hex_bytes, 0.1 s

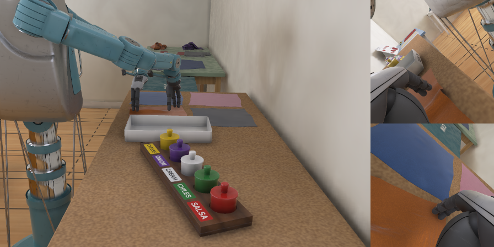R -43 435 1518, 0 99 -15, 23 14 96, 96, tips 15 -13 123, 21 106 124, 4 107 125. L -202 437 1507, 1 99 -16, -2 16 99, 96, tips 15 13 123, 21 -106 124, 4 -106 125. Base. Camera 458, 1 32 95, 100 -3 0

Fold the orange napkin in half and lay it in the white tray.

800800800800800800000800800800800800800800800800800800800800800800000800800800800800800800800800800800800
